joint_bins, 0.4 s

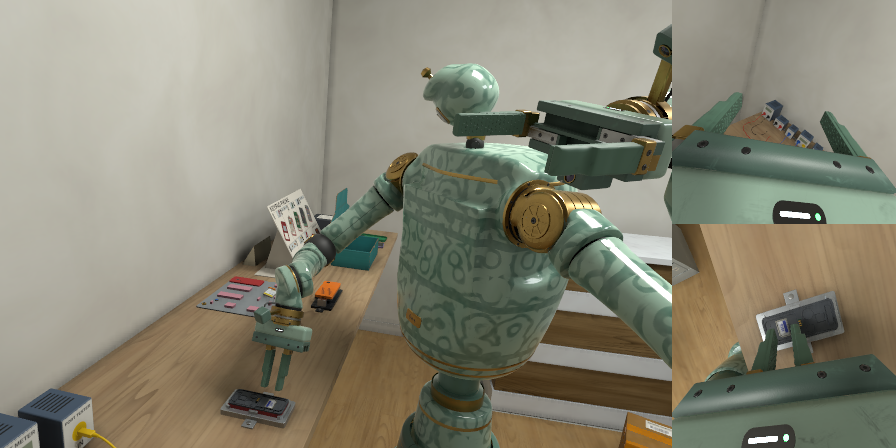R joints 46 20 -65 98 66 -88 -141, 459 -11 64, 27 31 -91, 78 -63 1, 21. L joints 9 65 57 127 -132 86 -1, 394 483 594, 100 -3 -7, -2 -99 16, 110. Torso joints 393. Base. Camera 666 784 608, -37 -90 -24, -93 36 6

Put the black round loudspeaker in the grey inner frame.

109 153 138 167 108 106 198 48 128 127 128 128 128 128 128 255 128 128 128 128
